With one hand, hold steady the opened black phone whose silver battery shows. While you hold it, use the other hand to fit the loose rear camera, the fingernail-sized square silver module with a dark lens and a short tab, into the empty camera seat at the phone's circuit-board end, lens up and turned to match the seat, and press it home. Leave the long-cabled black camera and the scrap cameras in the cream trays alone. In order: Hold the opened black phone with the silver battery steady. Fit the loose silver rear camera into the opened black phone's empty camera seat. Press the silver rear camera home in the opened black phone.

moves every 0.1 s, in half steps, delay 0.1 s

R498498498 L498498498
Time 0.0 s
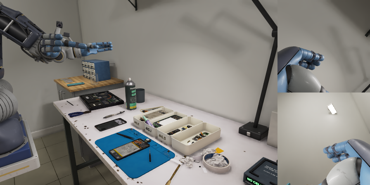C515 R461502375595509469472480406081t513490603i518589604m503590605r489590602e356464406 L462507480588495452452508412080t513510603i518411604m503411605r489410602e349463462

R510498499496498500500
R526496499488496503500
R546494499480492504500
R564492498472488505500
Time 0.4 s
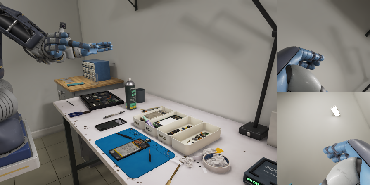C515 R466502376595509471474474407081t513490603i518589604m503590605r489590602e359463406 L462507480588495452452508412080t513510603i518411604m503411605r489410602e349463462

R578492499464484506500
R586492498458480505500
R590494497454478505500
R591498499450476506500
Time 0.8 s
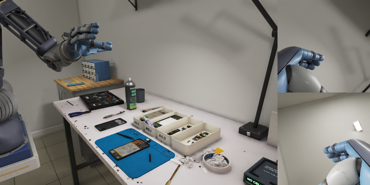C515 R484501376598506481487448416081t513490603i518589604m503590605r489590602e376462405 L462507480588495452452508412080t513510603i518411604m503411605r489410602e349463462

R585504500448474504500
R577508501448470502500
R565514502448468502500
R553518502446468502500
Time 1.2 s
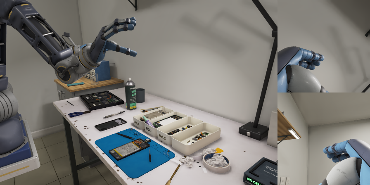C515 R502502376600506499504419441081t513490603i518589604m503590605r489590602e396465399 L462507480588495452452508412080t513510603i518411604m503411605r489410602e349463462

R540522501450470502500
R529524503454472503500
R519522504462478503500
R510516503472482501500
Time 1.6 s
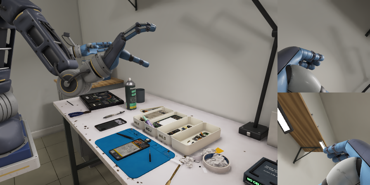C515 R511508377598511517515404476081t513490603i518589604m503590605r489590602e409469393 L462507480588495452452508412080t513510603i518411604m503411605r489410602e349463462

R504510503484488500500
hold
hold
R498498500500500500500
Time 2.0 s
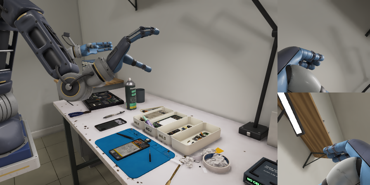C515 R512510378597513522517402487081t513490603i518589604m503590605r489590602e412471390 L462507480588495452452508412080t513510603i518411604m503411605r489410602e349463462

R498498500
hold
R496494498
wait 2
R498498500
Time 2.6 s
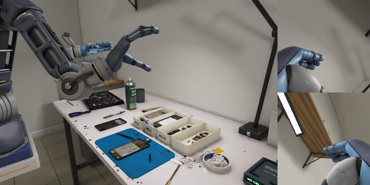C515 R512510378596514522517402487081t513490603i518589604m503590605r489590602e412471390 L462507480588495452452508412080t513510603i518411604m503411605r489410602e349463462

Lm500501500
Li498500500m500516499r500509501
Li496500500m500537488r500536496
Li496500500m501547468r502554473
Li497500500m502536463r502544457
Lm501516473r502521462
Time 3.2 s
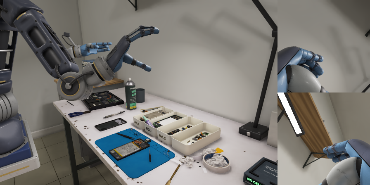C515 R512510378596514522517402487081t513490603i518589604m503590605r489590602e412471390 L462507480588495452452508412068t513510603i514411604m504447593r489446597e349463462

Lm501504488r501504480
Lm500501494
Lt500499500i500501500m500500496r500499495
R496506502492496501500 L508506499504502503500t500492501i499509500m500500497
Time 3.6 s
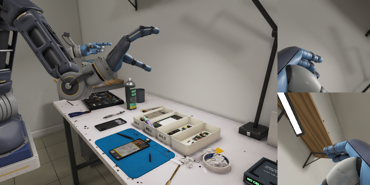C515 R512510378596514522517402487081t513490603i518589604m503590605r489590602e412471390 L462507480588495452452508412060t513511603i513411604m505463565r492467559e349463462

R497518510482490502500 L522516497509504509500t500488496i500513494
R496534519470482504500 L538530495516506516500t500485490i500515488
R491550529459476507500 L553544492523508523500t500487487i501511488
R484564536449472508500 L559558489530510529500t500490490i500510493
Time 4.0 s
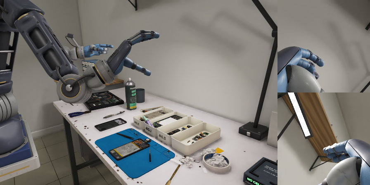C515 R512514381594518527519402501081t513490603i518589604m503590605r489590602e414472389 L467511479586504450449511414040t513498601i513426599m505463563r491466555e353464463

R477574543443470509500 L557570487532512530500t501489495i501510498
R467580544443466509500 L546580482534512530500t501490498i501509499
R463582543444464507500 L536586480534512530500t501488499i501512499
R458584537448464504500 L524590479534512530500i501506500
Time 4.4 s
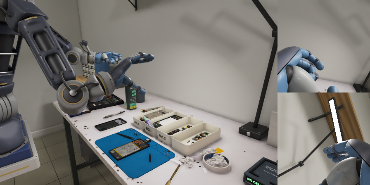C515 R507531390585538536520413544081t513490603i518589604m503590605r489590602e418475388 L480527476578535447439517422021t514484591i514439592m505463563r491466555e366467466

R456584533450462502500 L514594478534512530500i501505500
R453584530452460502500 L508594479534512530500t500496500i500503500
R451584526452458500500 L505594477534514528500t500502500i500504499
R450584522454456500500 L501594476534514528500t501495497i502512495m500500498r500500498
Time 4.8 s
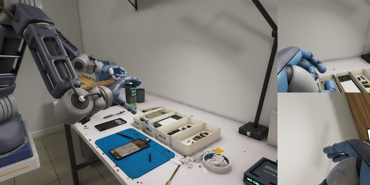C515 R497550398573554541503437577081t513490603i518589604m503590605r489590602e423477388 L483549472561564454428521433008t514475591i515446592m505463562r491466555e376472466

R450584520454456501500 L499596478534514530500t500499500i500501500m501500500r500501500e552528466
R448584518456454501500 L497596476532514530500t501491497i501507497m500500499r500500499
R448584516456454499500 L495596476532514528500t500500501i499495502m500500501r500500501
R449582512458456499500 L493592479531512526500
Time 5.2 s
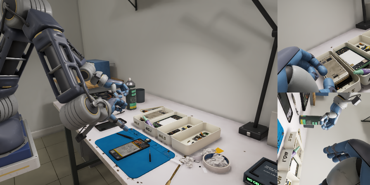C515 R486569402560568542474467591081t513490603i518589604m503590605r489590602e429481390 L483571467540585467417518447002t515472589i516452590m506463562r491466555e388478459

R453574510464458500500 L493582479529512525500
R463560506470464502500 L494566483524510519500
R472542505478474501500 L495550489520508514500
R482524502486484502500 L495530493511504509500
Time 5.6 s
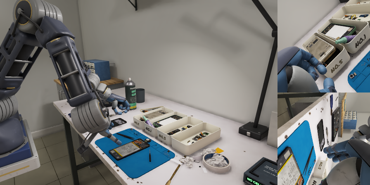C515 R476586405547579538446491584081t513490603i518589604m503590605r489590602e433484395 L481590464521596484410513458004t515473590i515448591m505463562r491466555e397486448

R490508501 L496510497504502503500
R496500500
hold
hold
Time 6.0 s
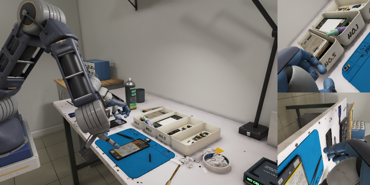C515 R474590405544582537441496580081t513490603i518589604m503590605r489590602e434484397 L481594463517598488408511461004t515473590i515448591m505463562r491466555e399489445

hold
hold
L498496500
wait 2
R500498500t500501500i500499500m500499500r500499500
R502500502t500504501i500498501 L505504495
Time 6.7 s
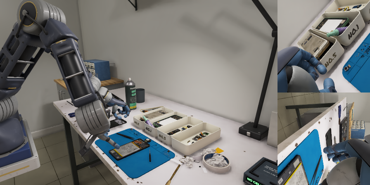C515 R474590405544582537441496580081t513490603i518589604m503590605r489590602e434484397 L481594463517598488409511461004t515473590i515448591m505463562r491466555e399489445

R505506505t500508502i500496501m500497500r500499500 L513510490
R509510507t500499500i500500501m500499500 L520518485500498500500
R513514509500498498500 L526526485
R513516509t500496499 L526532485
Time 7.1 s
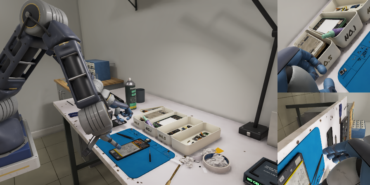C515 R476591406544582537441496580081t513493604i518587605m503588605r490589602e436486397 L485597460517598488409511460004t515473590i515448591m505463562r491466555e401491443

R513516509 L521534487
R511518507 L511530493
R509520507500498500500 L506522497
R509520507 L506512501
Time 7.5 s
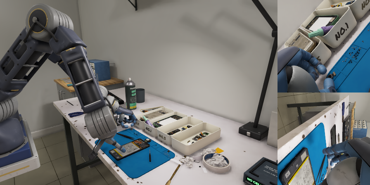C515 R479596408544582537440496580081t512490604i518586605m503588605r490589602e439489397 L489604458517598488409511460004t515473590i515448591m505463562r491466555e407498440

R507520505 L509504505
R504518503 L509500509
R502516502 L507500507500498500500
R500514500 L502502504i500499500
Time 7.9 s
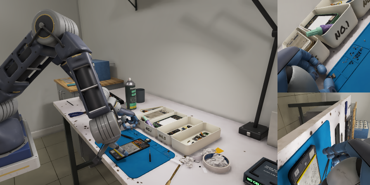C515 R481600409544582537439496579081t512490604i518586605m503588605r490589602e443493397 L491606460517598489409511460004t515473590i515448591m505463562r491466555e408501441

R498510498 L496506498i500499501
R498508500 L496506498
R498506500 L498506498
L498502500
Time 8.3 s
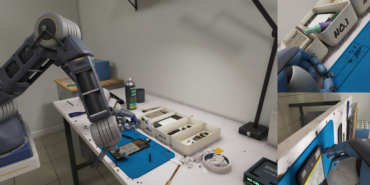C515 R481603409544582537439496579081t512490604i518586605m503588605r490589602e445495397 L491607459517598489409511460005t515473590i515447592m505463562r491466555e409502441

hold
Lt500501501
Rt500505501i500496500m500494500r500494500 Lt500496501i501506500
Rt500504501i500497501m500499500
